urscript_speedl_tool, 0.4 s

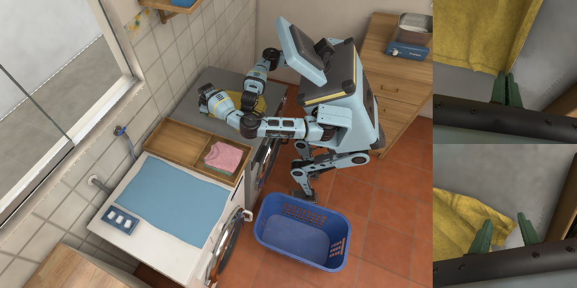R 39 1152 902, -16 98 -15, -20 -18 -96, 44. L -165 1147 1022, -12 98 13, -29 9 -95, 3. Base. Camera 2023, -8 82 57, 100 10 0

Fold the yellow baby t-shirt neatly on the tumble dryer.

speedl(in_tool([0.004, -0.013, 0.003, 0.00, 0.00, 0.00]), a=5) # right
rq_move(199) # right
speedl(in_tool([0.001, 0.000, 0.000, 0.00, 0.00, 0.00]), a=5) # left
rq_move(248) # left
set_base([0.000, 0.000, 0.000])
